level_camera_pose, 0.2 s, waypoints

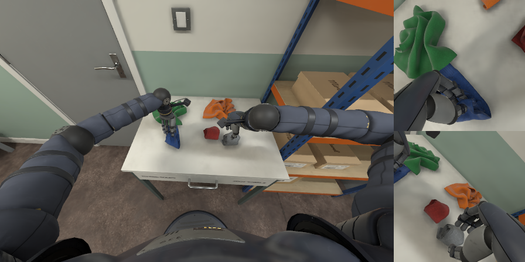R 145 445 342, 0 100 0, -14 0 99, 35, tips 15 22 124, 21 72 125, 4 71 125, -13 72 122, -27 74 109. L -126 553 413, 3 83 -56, 5 -56 -83, 1, tips 15 -40 124, 23 -56 126, 3 -55 125, -13 -49 122, -27 -51 110. Base. Head -5 52. Camera 1407, 0 79 62, 100 0 0
R536611336500600500486500599035t500500500i500500500m500500500r500500500l500500500 L468638353503583444505444417001t500500500i500500500m500500500r500500500l500500500 B500500500 E500500

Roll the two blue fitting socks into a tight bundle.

R536611335500600500486500599035i500501500m500501500l499500500 L469643356513577437515436425000t504465481i496521491m502509496r501500500 B500500501
